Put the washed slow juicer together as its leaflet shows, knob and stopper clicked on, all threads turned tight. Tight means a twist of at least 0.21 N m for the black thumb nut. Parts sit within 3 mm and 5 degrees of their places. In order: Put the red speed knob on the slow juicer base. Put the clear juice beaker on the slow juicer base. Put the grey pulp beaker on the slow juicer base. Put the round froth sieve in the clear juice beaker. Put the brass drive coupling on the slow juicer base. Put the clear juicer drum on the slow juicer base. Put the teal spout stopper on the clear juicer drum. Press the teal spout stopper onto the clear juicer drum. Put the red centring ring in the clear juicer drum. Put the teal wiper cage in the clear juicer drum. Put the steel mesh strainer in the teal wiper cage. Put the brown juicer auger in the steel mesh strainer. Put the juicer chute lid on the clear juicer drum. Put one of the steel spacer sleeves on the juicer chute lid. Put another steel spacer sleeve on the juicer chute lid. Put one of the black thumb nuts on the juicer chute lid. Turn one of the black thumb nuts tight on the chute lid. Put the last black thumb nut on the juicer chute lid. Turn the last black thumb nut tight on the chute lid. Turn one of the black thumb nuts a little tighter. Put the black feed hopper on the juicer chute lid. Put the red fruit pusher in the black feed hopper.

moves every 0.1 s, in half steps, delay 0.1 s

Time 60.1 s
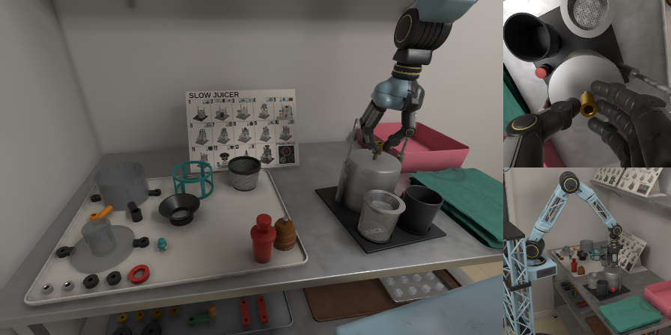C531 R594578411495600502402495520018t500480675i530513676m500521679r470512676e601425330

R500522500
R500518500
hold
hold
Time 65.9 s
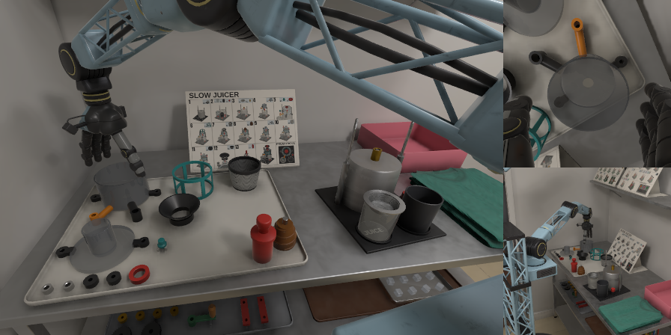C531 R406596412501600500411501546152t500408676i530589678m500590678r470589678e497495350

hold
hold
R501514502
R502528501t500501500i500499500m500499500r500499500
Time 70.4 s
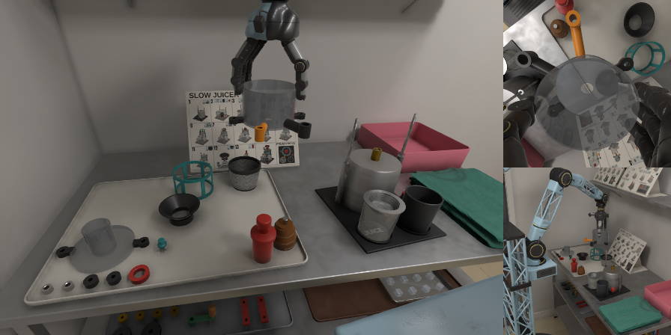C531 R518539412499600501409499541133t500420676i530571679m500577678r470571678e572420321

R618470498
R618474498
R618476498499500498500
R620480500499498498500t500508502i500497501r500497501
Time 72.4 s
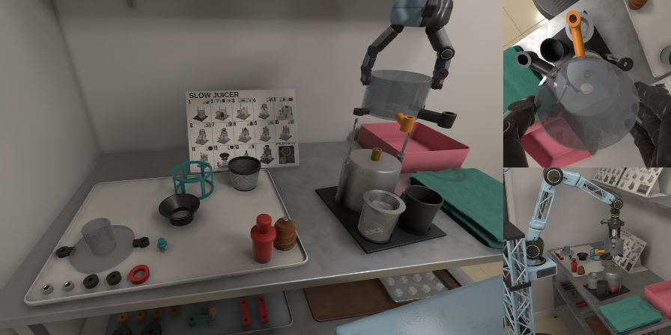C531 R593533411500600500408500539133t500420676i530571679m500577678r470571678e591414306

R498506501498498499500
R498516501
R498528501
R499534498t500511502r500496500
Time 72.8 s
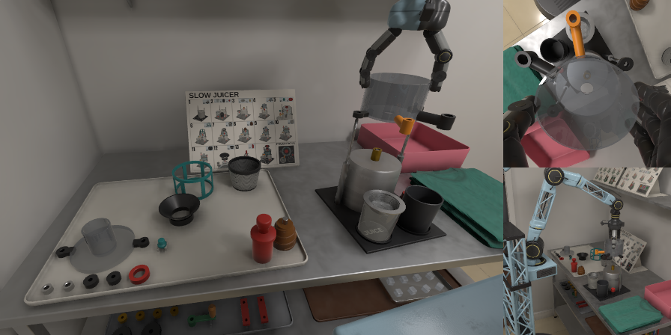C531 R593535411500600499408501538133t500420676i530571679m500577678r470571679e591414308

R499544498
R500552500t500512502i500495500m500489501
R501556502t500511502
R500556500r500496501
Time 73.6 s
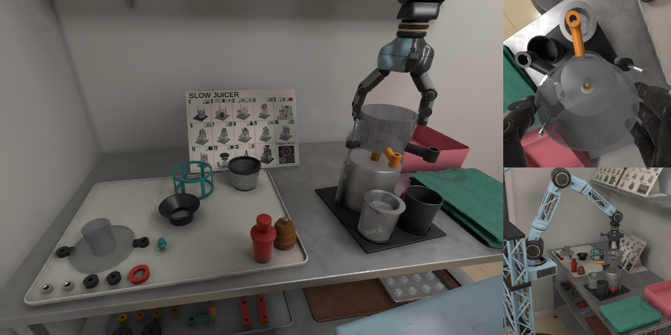C531 R593557411500600499408501538133t500420676i530571679m500577677r470571678e592418318

R502548499t500510502
R502540499t500511502i500496500m500490501
R500528500t500512502r500496500
R499518498r500496501
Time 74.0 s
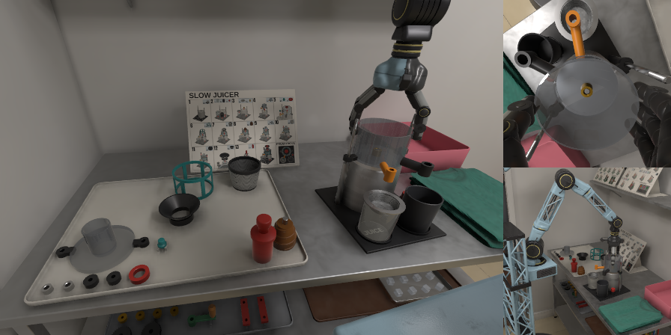C531 R593567411500600499408501538133t500420676i530571679m500576677r470571679e593421324

R500508500t500511502m500490502
Rt500509502
Ri500496501r500497501
Rt500508502
Rr500497500
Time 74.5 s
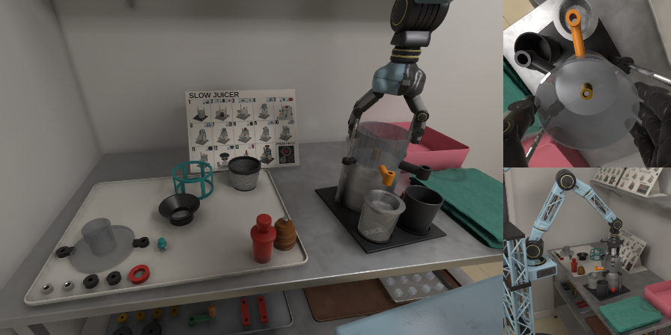C531 R593568411500600499408500538133t500420676i530571679m500577677r470572679e593422326

R499500498500498500500t500508502i500500501m500491502r500499500
Rt500506502i500512499m500497502r500509499
Rt500496502i500530493m500501503r500525496
Rt500491501i500547481m500511501r500540487
Rt500488499i500534485r500538483
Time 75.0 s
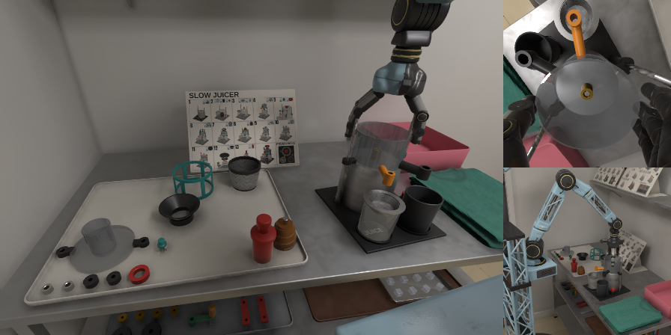C531 R593568411500600499407500538138t500418677i530592676m500579679r470589677e593421325

Rt500493499i500520488m500509499r500525485
Rt500495499i500510492m500504499r500515489
hold
hold
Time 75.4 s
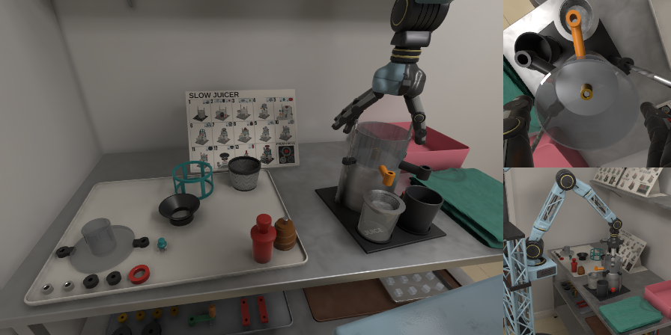C531 R593568411500600499407500538152t500408676i530622659m500590678r470622659e593421326

R500484500
R498466499
R479448493
R458446485
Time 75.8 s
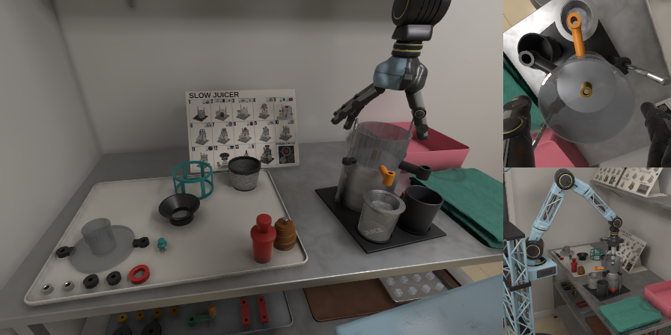C531 R593564411500600500407500538152t500407676i530624657m500591678r470625657e593420324

R427458477500502500500
R404478467
R392496462500502500500
R390510462500502500500
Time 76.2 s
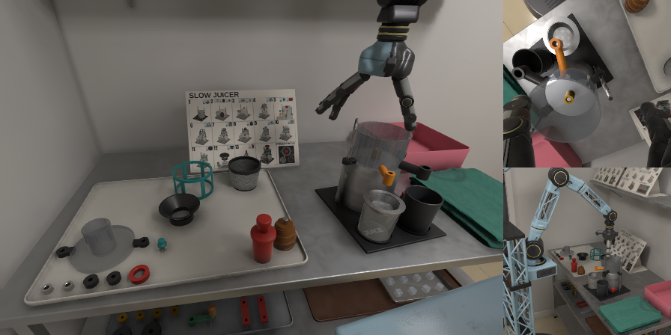C531 R577557406500600500408500539152t500407676i530624657m500591678r470625657e588417316

R392518463498504501500
R392524463t500502500m500498500
R394528463500504500500t500506500m500495500
R394532463501504502500t500508500m500492500
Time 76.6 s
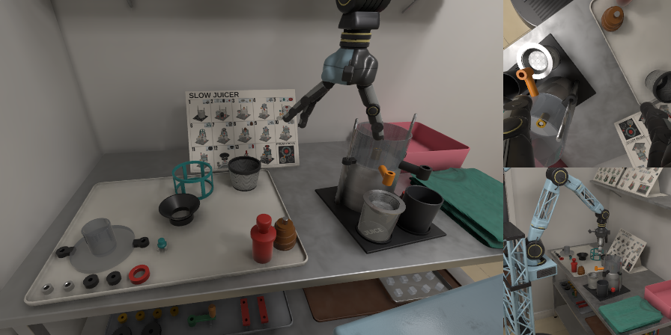C531 R555561398501600499409501541152t500408676i530624657m500589678r470625657e581416314

R397534464501504502500t500510499m500490500
R397538464t500510499m500490500
R396540462501504502500t500509499m500490499
R397542464501504502500t500507500m500490500
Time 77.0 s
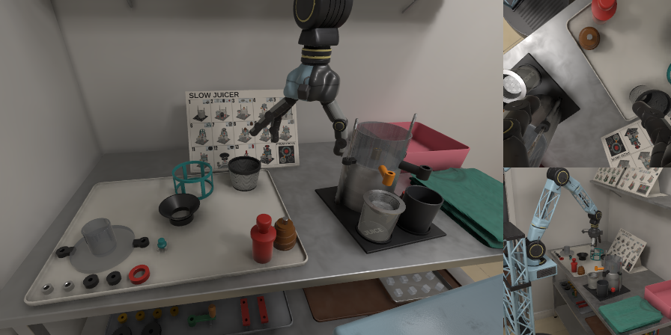C531 R534568391501600500410501543132t500421676i530624657m500576678r470625657e574418317

R399544464501504502500t500506500m500489500e457520533
R399544466498504501500t500506500m500489500e455522531
R401546465t500507500m500489500
R401548465501502502500t500508500m500489500
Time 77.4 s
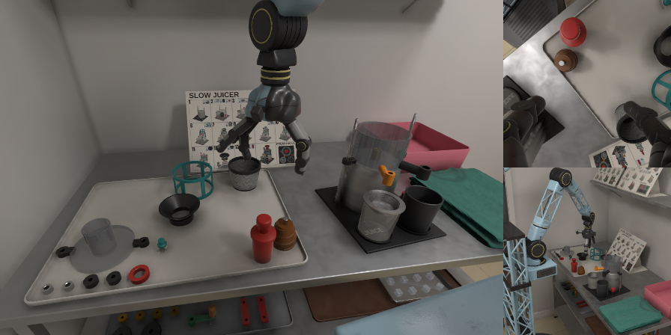C531 R514577384501600499412501547112t500428676i530624657m500563678r470625657e564422323

R401548465501504502500t500508499m500489500
R401548465501504502500t500509500m500488500
R401550465501504502500t500509500m500488500
R401550465501504502500t500509500m500488500
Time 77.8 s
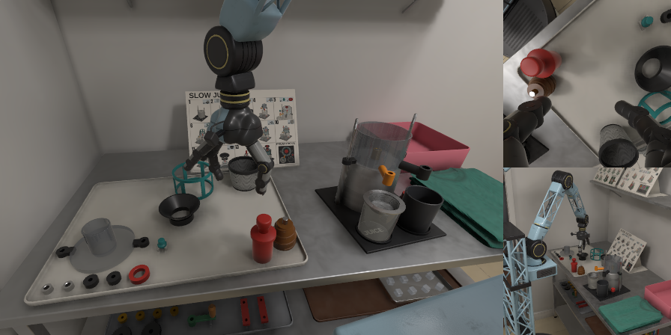C531 R493587377501600499413501549089t500437676i530624657m500549678r470625657e551428328

R403550465501504502500t500509500m500489500
R404550467t500509500m500489500
R403552465501502502500t500509500m500489500
R404550467501504502500t500510500m500488500
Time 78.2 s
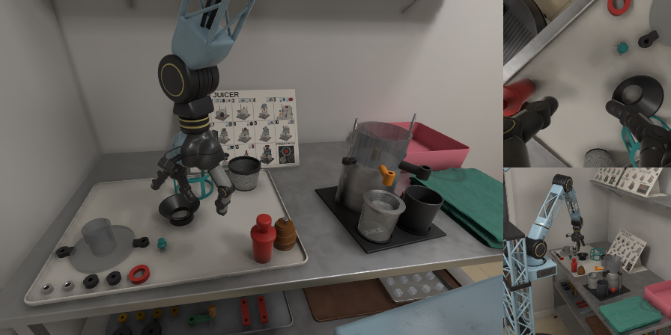C531 R473598370501600499414501551066t500447676i530624657m500536678r470625657e535436331

R408548467t500511500m500495500
R417546471t500512500m500495500
R433538475t500512500m500497500
R452530482t500512500
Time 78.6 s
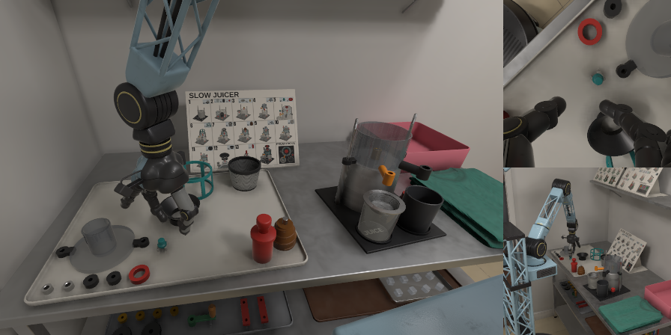C531 R455608364501600499415501552045t500459676i530624657m500527678r470625657e520446332

R472522489t500512500
R486516496t500507498i500498502m500489497r500498502
R496508499t500501500i500501500m500499500r500500499
Rt500502500
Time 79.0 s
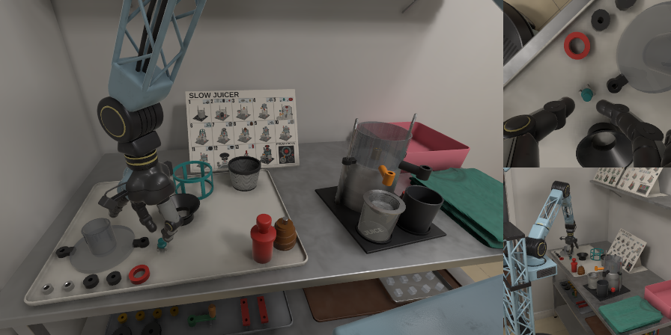C531 R450612362500600499415501552027t500471676i530624658m500521677r470624657e514451331

Rt500502500m500505501
Rr500503497
Rr500503497
R500506500t500501500r500503497
R500516500502500499500
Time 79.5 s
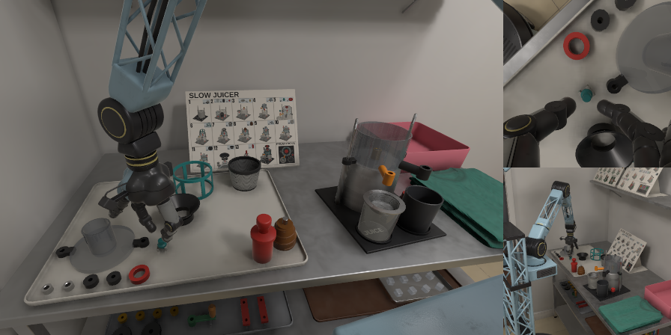C531 R450612362500600499415500552030t500472676i530624658m500525678r470620661e514451332

R502526499r500503497
R502532499r500503497
R500530500t500503500m500497500r500507494
R500524500t500504500m500496500
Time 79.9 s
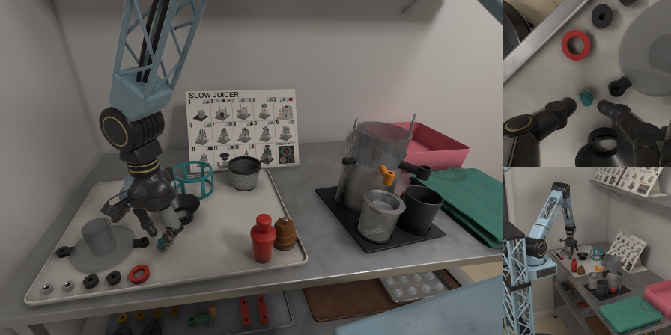C531 R450616362500600500415500552029t500473676i530624658m500525678r470617663e511454332

R500514500t500504500m500496500r500507494
Rt500504500m500496500
R500500500t500504500m500496500
R500500500t500504500m500496500
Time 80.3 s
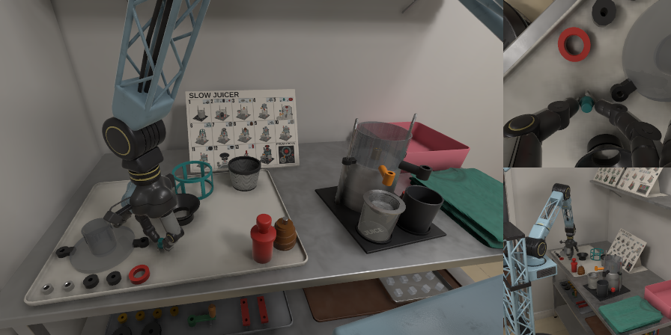C531 R450620362500600500415500552021t500477676i530624658m500521678r470624657e510456333

Rt500504500m500496500
Rt500504500m500500501
Rt500500501m500499499
Rt500503499i500499500m500492497r500498501
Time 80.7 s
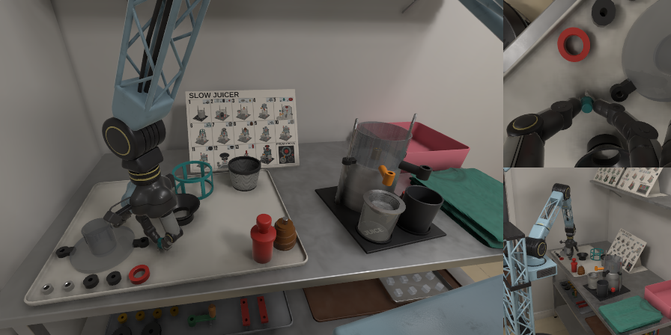C531 R450620362500600500415500552014t500480676i530624658m500518678r470625657e510456333

Ri500497502r500496503
Rt500505498i500496503m500490497r500495504
Rt500505498i500498502m500489497r500492506
Rt500506498i500499500m500488496r500492506
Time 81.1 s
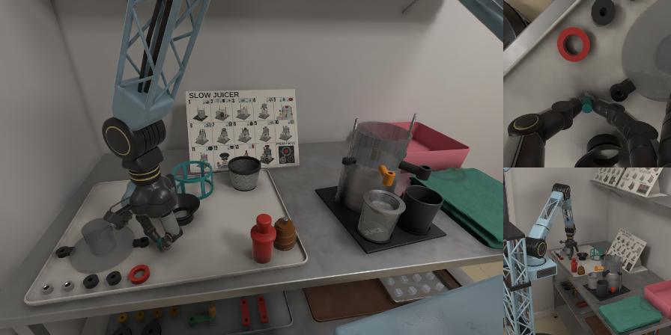C531 R450620362500600500415500552013t500481676i530616664m500518678r470621660e510456333

Rt500506498i500499500m500487495r500492506
Rt500507497i500499501m500486494r500492505
Rt500508497i500501499m500484494r500492505
Ri500501499m500483493r500492505
